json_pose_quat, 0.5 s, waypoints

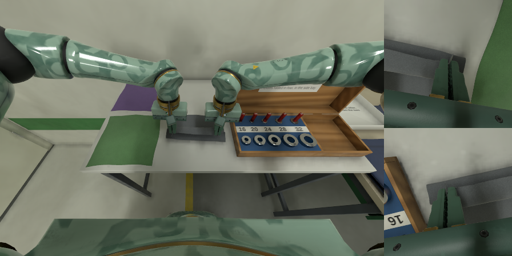R 425 -99 69, -12 0 -99, 5 100 -1, 2. L 434 75 69, -11 2 -99, 5 100 2, 3. Base. Head 0 54. Camera 149 0 479, 58 0 -81, 0 -100 0
{"right": {"position": [0.425, -0.099, 0.069], "rotation": [0.062, -0.026, -0.998, 0.002], "gripper": 0.002}, "left": {"position": [0.434, 0.075, 0.069], "rotation": [0.057, -0.026, -0.998, -0.010], "gripper": 0.003}, "base": [0.000, 0.000, 0.000], "head": [0.001, 0.949]}

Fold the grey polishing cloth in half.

{"right": {"position": [0.467, -0.101, 0.058], "rotation": [0.124, -0.025, -0.992, 0.000], "gripper": 0.000}, "left": {"position": [0.475, 0.074, 0.058], "rotation": [0.119, -0.026, -0.992, -0.011], "gripper": 0.006}, "head": [0.002, 0.949]}
